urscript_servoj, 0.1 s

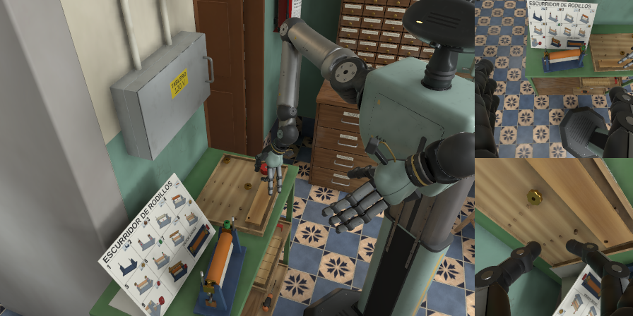R joints 47 104 -115 134 -4 -50 -7, 221 -495 158, 29 -32 -90, 5 95 -32, 28, tips 0 -24 145, 23 102 129, 0 22 147, -23 102 129. L joints 103 62 -54 142 -71 17 -143, 414 89 621, 40 -62 -68, -85 -53 -2, 126, tips 0 76 145, 23 -74 147, 0 -74 147, -23 -74 147. Torso joints 939. Base. Camera 890 467 1195, -39 -67 -63, -85 53 -3
servoj([0.8218, 1.8131, -2.0120, 2.3366, -0.0733, -0.8753, -0.1155]) # right
rq_move(198) # right
set_thumb([0.000, -0.024, 0.145]) # right
set_index([0.023, 0.102, 0.129]) # right
set_middle([0.000, 0.022, 0.147]) # right
set_ring([-0.023, 0.102, 0.129]) # right
servoj([1.7941, 1.0779, -0.9371, 2.4712, -1.2373, 0.2966, -2.4901]) # left
rq_move(0) # left
set_thumb([0.000, 0.076, 0.145]) # left
set_index([0.023, -0.074, 0.147]) # left
set_middle([0.000, -0.074, 0.147]) # left
set_ring([-0.023, -0.074, 0.147]) # left
set_torso([0.939])
set_base([0.000, 0.000, 0.0000])

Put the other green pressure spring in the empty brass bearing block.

servoj([0.7883, 1.8950, -2.0339, 2.2414, -0.1238, -0.6019, 0.1099]) # right
rq_move(199) # right
servoj([1.7945, 1.0768, -0.9377, 2.4695, -1.2381, 0.2961, -2.4906]) # left
set_base([0.000, 0.000, -0.0005])
